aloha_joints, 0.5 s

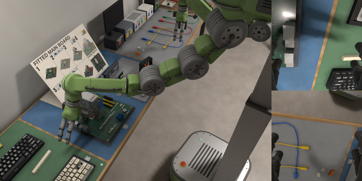R joints 6 -19 79 56 113 156 -3, 480 -235 159, 0 0 -100, -34 94 0, 126, tips 18 -74 147, 18 74 147, -18 74 147, -18 -74 147. L joints 43 34 16 49 141 105 33, 504 629 64, 7 21 -97, -34 92 18, 126, tips 19 74 146, 18 -76 146, -18 -74 146, -18 73 147. Torso joints 742. Base. Camera -144 958 930, 46 -56 -69, -78 -63 -2
[0.752, 0.588, 0.284, 0.848, 2.453, 1.839, 0.579, 1.00, 0.019, 0.074, 0.146, 0.018, -0.076, 0.146, -0.018, -0.074, 0.146, -0.018, 0.073, 0.147, 0.097, -0.336, 1.387, 0.971, 1.966, 2.727, -0.051, 1.00, 0.018, -0.074, 0.147, 0.018, 0.074, 0.147, -0.018, 0.074, 0.147, -0.018, -0.074, 0.147, 0.742, 0.000, 0.000, 0.000]

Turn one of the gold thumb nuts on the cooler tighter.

[0.709, 0.719, 0.205, 0.733, 2.496, 1.749, 0.615, 1.00, 0.020, 0.073, 0.147, 0.018, -0.074, 0.146, -0.018, -0.074, 0.146, -0.018, 0.073, 0.147, 0.098, -0.341, 1.390, 0.974, 1.966, 2.728, -0.053, 1.00, 0.018, -0.074, 0.147, 0.018, 0.074, 0.147, -0.018, 0.074, 0.147, -0.018, -0.074, 0.147, 0.742, 0.000, 0.000, 0.000]
